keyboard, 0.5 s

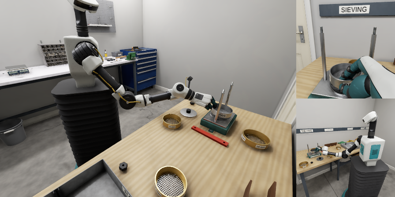R 379 389 677, 69 70 18, 56 -37 -74, 1, tips 15 37 124, 23 53 126, 7 52 125, -10 43 56, -22 42 51. Base. Camera 484, 0 45 89, 100 0 0

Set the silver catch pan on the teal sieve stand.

> d1 f16 k1 l2
